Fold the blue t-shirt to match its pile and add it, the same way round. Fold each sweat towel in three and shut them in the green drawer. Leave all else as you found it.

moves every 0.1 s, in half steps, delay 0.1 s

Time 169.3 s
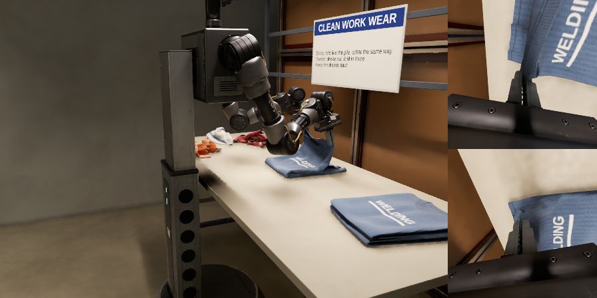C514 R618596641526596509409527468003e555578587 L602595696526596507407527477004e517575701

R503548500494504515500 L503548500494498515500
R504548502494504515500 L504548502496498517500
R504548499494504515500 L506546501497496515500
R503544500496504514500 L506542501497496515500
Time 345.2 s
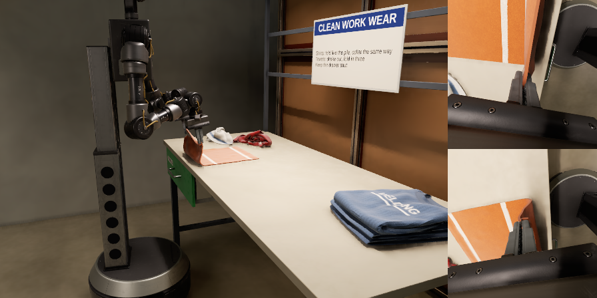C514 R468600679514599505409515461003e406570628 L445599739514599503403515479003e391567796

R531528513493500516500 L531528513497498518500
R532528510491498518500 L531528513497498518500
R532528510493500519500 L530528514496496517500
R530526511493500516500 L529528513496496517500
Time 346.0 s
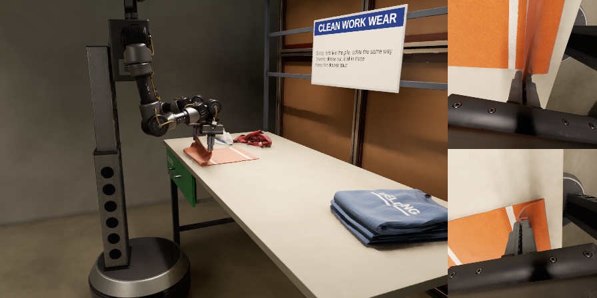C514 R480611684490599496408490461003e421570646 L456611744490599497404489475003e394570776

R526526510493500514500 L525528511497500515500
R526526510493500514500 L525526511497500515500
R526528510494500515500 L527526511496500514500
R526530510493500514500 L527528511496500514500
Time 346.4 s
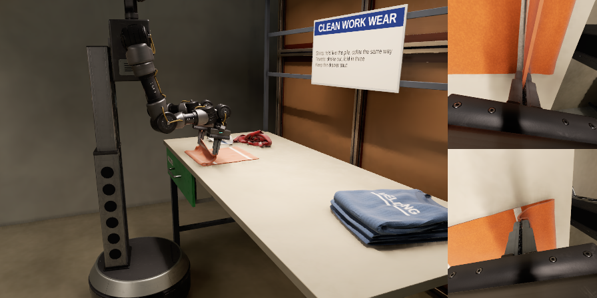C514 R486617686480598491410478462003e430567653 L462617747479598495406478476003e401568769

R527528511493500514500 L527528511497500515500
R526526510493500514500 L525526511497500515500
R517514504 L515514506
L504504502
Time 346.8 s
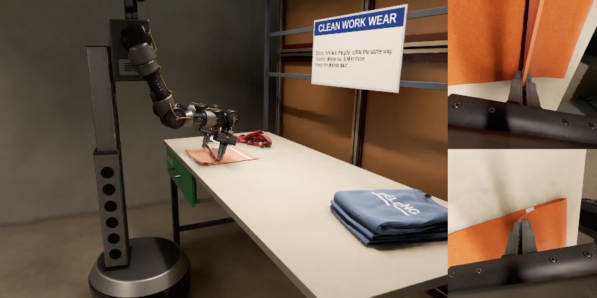C514 R490622688471595487413468463003e439563660 L467622749469595492408468476003e410565764

hold
R496500498
hold
hold
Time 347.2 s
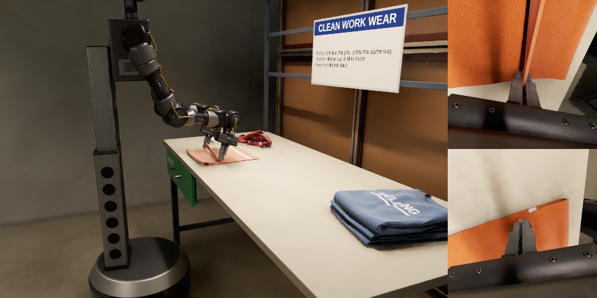C514 R492623688469594487413466463003e440562661 L468623749467594492409466476003e411565763

R503500500500500503523 L501502502498500501537
R500500500
hold
hold
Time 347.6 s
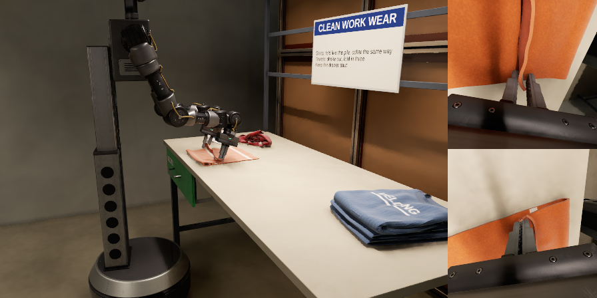C514 R492623688468594487414465463003e441562661 L468624749467594491409466477015e411565763

hold
hold
hold
hold
hold
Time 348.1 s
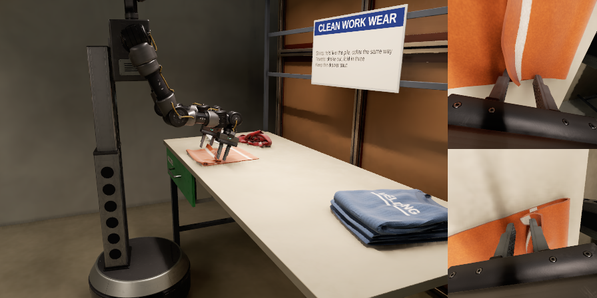C514 R492623688468594487414465463026e441562661 L468624749467594491409466477040e411565763

hold
L499498498
hold
R498498501
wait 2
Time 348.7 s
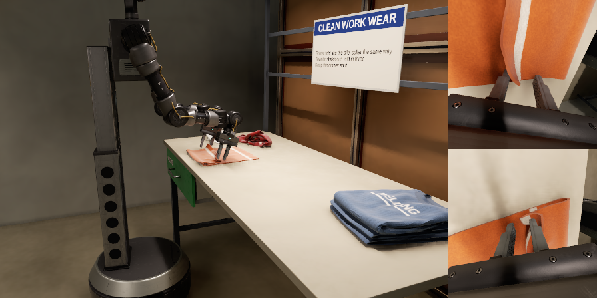C514 R492623689468594487414465463026e441562661 L468623749467594491409466477040e411565763

hold
R522482508504498489514 L530494511504498489500
R547464516508498478500 L558488522506494479500
R562462521510500474500 L569476526506494476500
R564470525509502477500 L563468526506494476500
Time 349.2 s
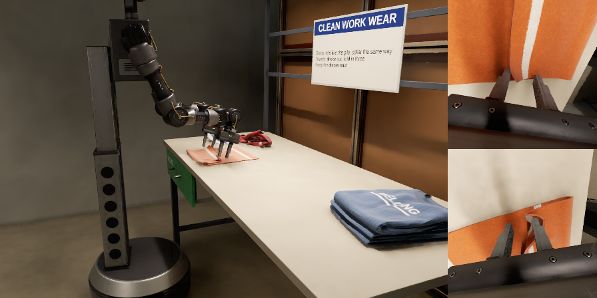C514 R495621690473596488412470462033e441562661 L472623750472596493408471475040e413564764

R564472527509504480500 L560462526508494478500
R566470526509504480500 L560460526508492478500
R564472525508502478500 L560460523508494478500
R567472525509502477500 L560462523508494478500
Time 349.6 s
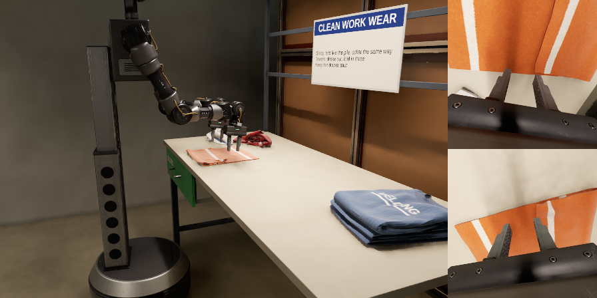C514 R508614695489599495408488462040e446560663 L485616756488599497406487470040e417563768

R567470528509502480500 L564464525508494478500
R571468529509500480500 L570468528506496479500
R574470530507500481500 L574470530506496479500
R569474526507500481500 L569472526506496482500
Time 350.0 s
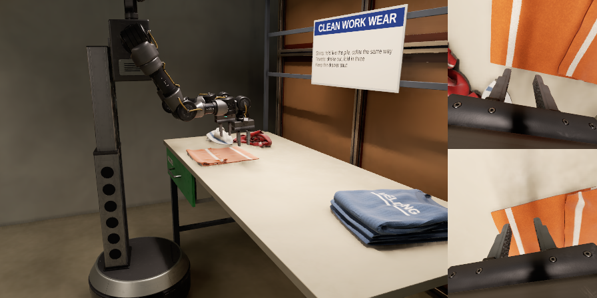C514 R524607701505600502407506463040e451556666 L500607762505600502406506465040e422560770

R544480518 L542482517505498488500
L515492506
R500498500500500497500
hold
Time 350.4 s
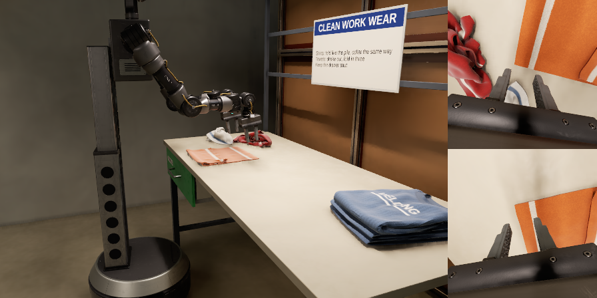C514 R534604705514599505408514463040e456552669 L510604766513599506408515464040e427558771

hold
R501524502498500507500 L501524502497500505500
R503548503496502511500 L501546502496500511500
R501558504496502514500 L501558502495500512500e523486471
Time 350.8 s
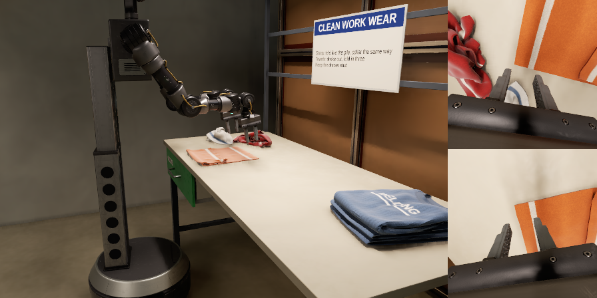C514 R533605705513599505408514463040e456552669 L510605766513599505408514464040e427557770

R503556503496500514500 L501556502495500512500
R503552503495500512500e540456529 L500554503495500512500
R500552503495500512500 L500554503496500511500
R498554501 L498554501498500507500
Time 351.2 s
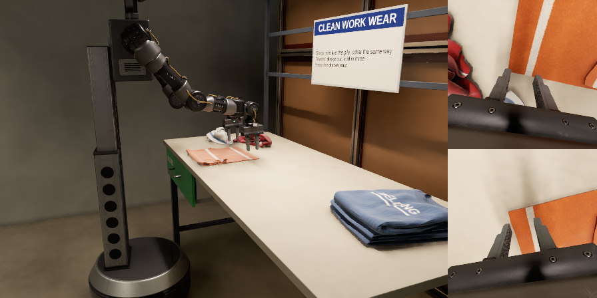C514 R534616706504600502407505464040e463545674 L510616766504600501407505463040e432554765

R498552501 L497552500
R497532500 L497532497
R497510500
hold
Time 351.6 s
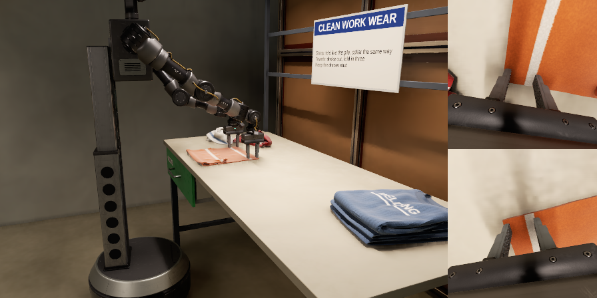C514 R534627706500600500407500464040e471535678 L510627766500600500407500463040e436551763

L498500501
hold
R502502499 L501502502
R502506499 L500504500
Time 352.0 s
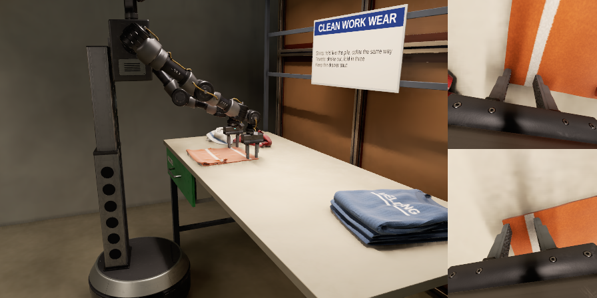C514 R533627706500600500407500464040e471535678 L509627766500600500407500463040e436551763

R500508500 L500508500
L500508500
R497506500 L500508500
hold
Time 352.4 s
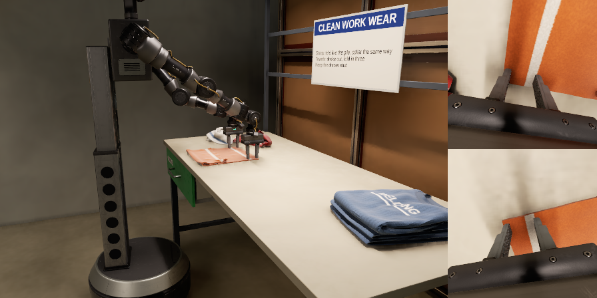C514 R533628706500600500407500464040e474531678 L509627766500600500407500463040e436551763

hold
Re510492497
R500508500e508498494
Re488528489
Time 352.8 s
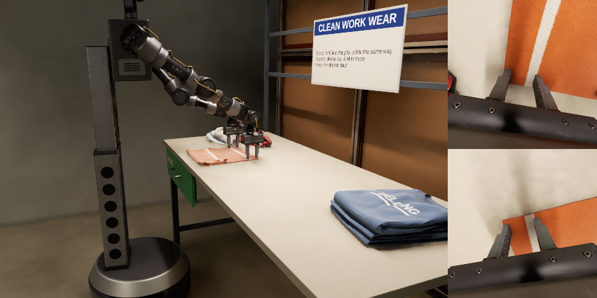C514 R533628706501600500407500464040e475530678 L509628766500600500407500463040e436551763

R500506500e473554486 L500506500e496518501
Re471558487 Le496522501
Re475554489 Le493526501
Re478550489 Le494528502
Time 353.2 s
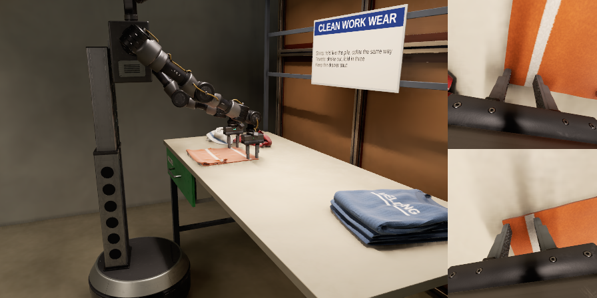C514 R534628706500600500407500464040e471538676 L509628766500600500407500463040e436554763

Re482548491 Le494530502
Re484546493 Le495532504
Re486544493 Le495532504
Re488540495 Le495530504
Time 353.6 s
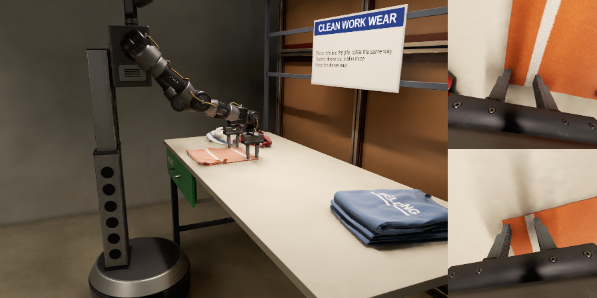C514 R534628706500600500407500464040e467548674 L509627766500600500407500463040e434560764

Re492534496 Le497528505
Re492530496 Le497526505
Re493526498 L500508500e498522504
Le498518501
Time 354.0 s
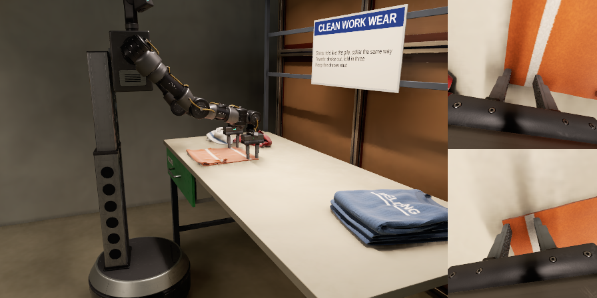C514 R534628706500600500407500464040e466555673 L509627766500600500407500463040e434565765

hold
R500508500
hold
hold
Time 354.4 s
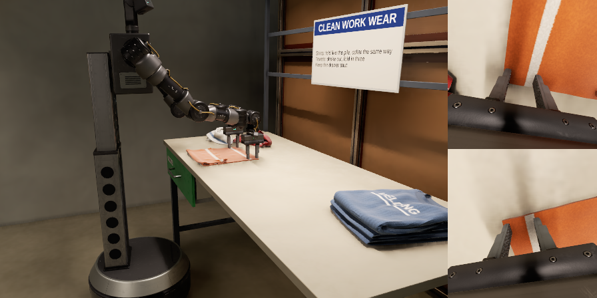C514 R534628706500600500407500464040e465558673 L509627766500600500407500463040e434568766

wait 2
R499510498
hold
L500510500
hold
R500510500501500502491 L500508500498500501490
L500508500498500501490
hold
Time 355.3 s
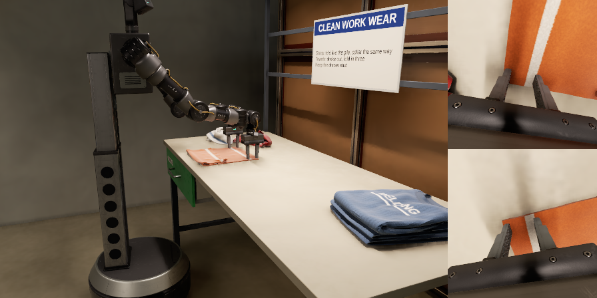C514 R534628706500600500407500464039e465558673 L509627766500600500407500463039e434567766

R497510500 L500510500500500500503
R497510500498500501494 L500510500500500500495
L500508500
hold
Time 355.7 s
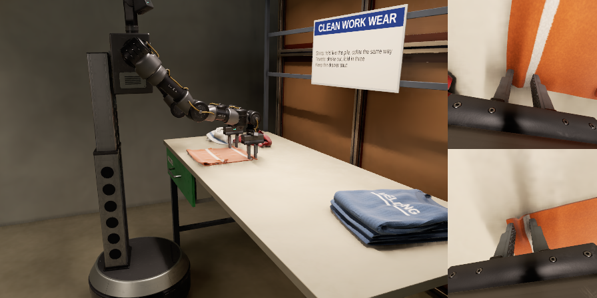C514 R533628706500600500407500464025e465558673 L509628766500600499407500463027e434568766

R500510500500500500500
R500510500500500500492 L500510500501500502492
hold
R500510500500500500493 L500508500500500500493
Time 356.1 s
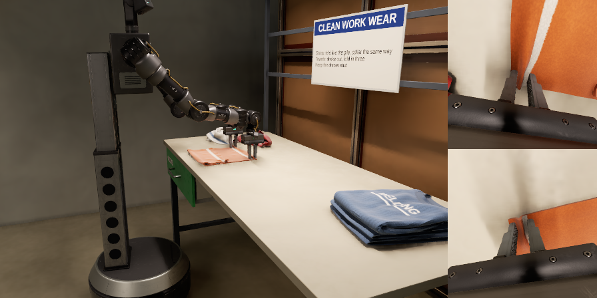C514 R534628706500600500407500464017e465558673 L509628766500600500407500463018e434567766

hold
R497510500500500500494 L500510500500500500494
R497510500500500500494 L500510500501500502494
hold
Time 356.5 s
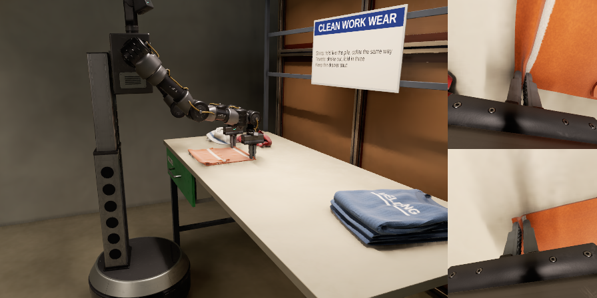C514 R534628706501600500407501464005e465558673 L509628766501600500407501463005e434568766

hold
L500508500
R497510500500500503490 L500508500498500501490
hold
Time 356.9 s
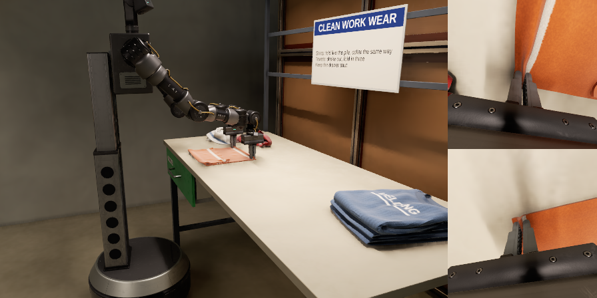C514 R534628706501600500407501464004e465558673 L509628766500600500407500463005e434567766

hold
hold
L500510500
hold
L500508500
R497512500
hold
R497510500
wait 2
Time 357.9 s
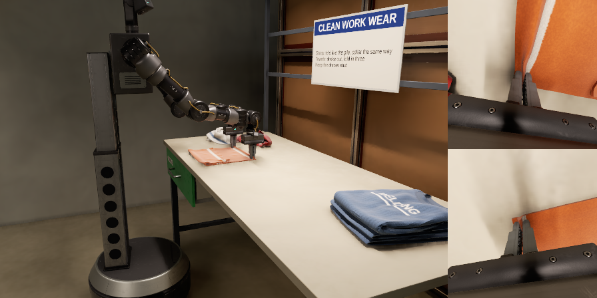C514 R534628706500600500407500464004e465558673 L509628766500600499407500463004e434567766

hold
Le492510506
hold
Le489510509
hold
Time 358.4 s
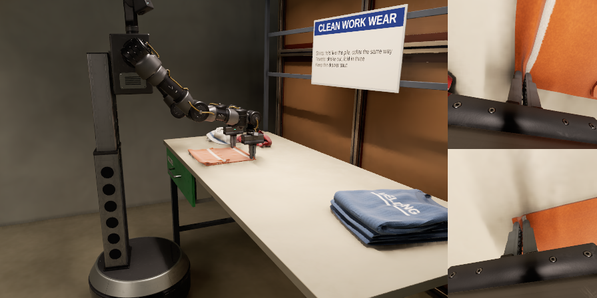C514 R534628706500600500407500464004e465559673 L509628766500600500407500463004e433568767

L499508498500500500500
R492500496502498496500 L495498497503500495500
R485486492504498489500 L489486493505500488500
R478474489506500485500 L484474490506500485500
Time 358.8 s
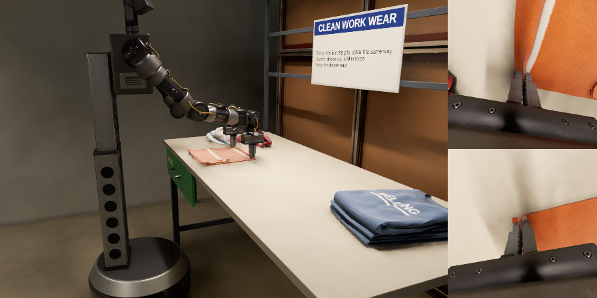C514 R533627706501600501407501464004e464560672 L509627766501600501407501463004e431570768

R478468489506500485500 L483466488506502485500
R475468489506498485500 L478468489507502484500
R474470490506498485500 L477472491506500485500
R474472490506500485500 L474474490506500485500
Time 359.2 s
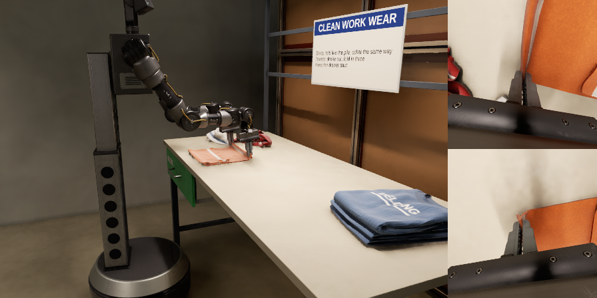C514 R529621704512599504408512464004e453570667 L506621764512599505408513464004e423575771

R473472489506500485500 L475472489506500485500e460516528
R471470490506500485500 L474472488506500485500e463514528
R471470490506500485500 L473470489506500485500
R473472489506500485500 L474470490506500485500
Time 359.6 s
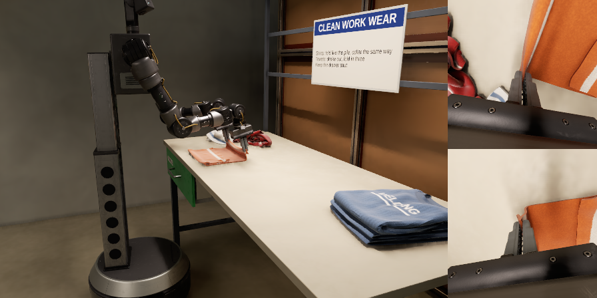C514 R524615702522597508410524464004e444576661 L501615761523597509410525465004e415578777

R474472490507500486500 L474472490504500486500
R474472490506500485500 L474474490504500486500
R473474489506500485500 L473474489506500485500
R470476489506500485500 L473472489507500486500
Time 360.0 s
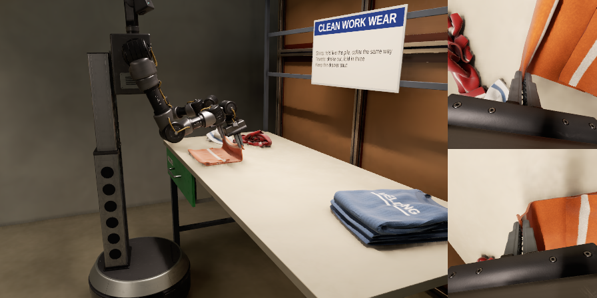C514 R519610700531594512412533465004e436580655 L496610760532594512413534465004e410579786

R470474489507500484500 L470472489507500486500
R471474487507500484500 L470474489506502485500
R471474487507500486500 L471474487506502485500
R471474490506500485500 L471474487504500486500
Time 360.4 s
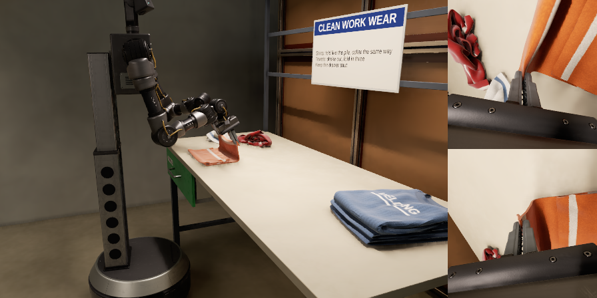C514 R512604697543589517417546467004e428583648 L489603757543589518417546468004e411576799

R471476490506500485500 L471476490504500486500
R471490487505500488500 L470490489504500489500
R469506487504500492500 L470506489504500492500
R467516488502500493500 L469516487502500493500
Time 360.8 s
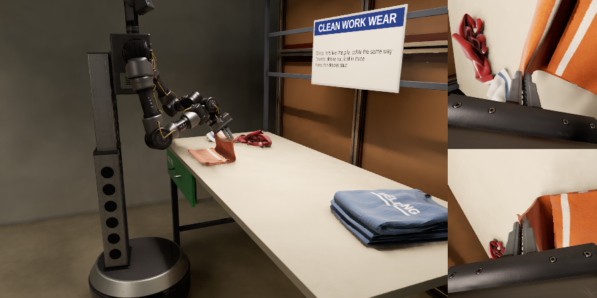C514 R506599694551584520422555469004e423584638 L482599754551583520422555470004e416570809

R469518487502500493500 L470518489502500493500
R470518489505498493500 L470518486503500495500
R470518489505498493500 L470518489503500495500
R468516493503500495500 L470516489502500493500
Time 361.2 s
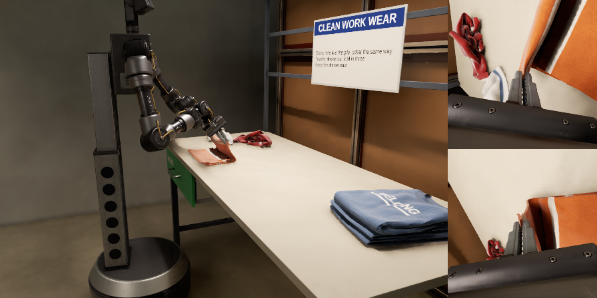C514 R499603692555581521425559470004e422582623 L476603752555580522425559471004e420565813

R470516489502500493500e606430396 L470516489502500493500
R468524490503498495500e609426425 L471522487502500496500
R469532487502500496500e598434458 L470530489503500497500
R466532487e575454490 L468532490502500496500
